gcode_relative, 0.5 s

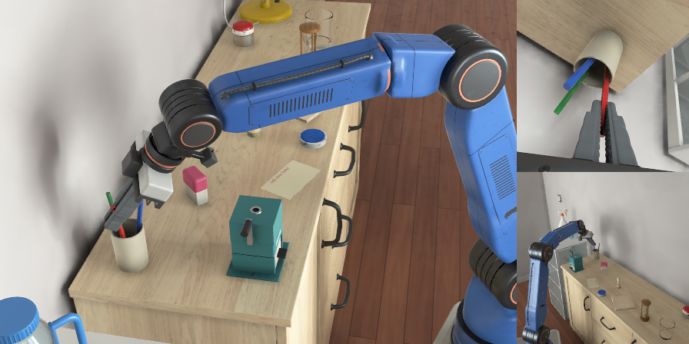R 854 524 132, 53 25 -81, -64 74 -19, 7. Camera 71 1248 954, 45 -68 -58, -85 -52 -4

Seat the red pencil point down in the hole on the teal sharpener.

G91 G1 X-5.0 Y15.1 Z74.4 A0.0 B0.0 C0.0 S0.0
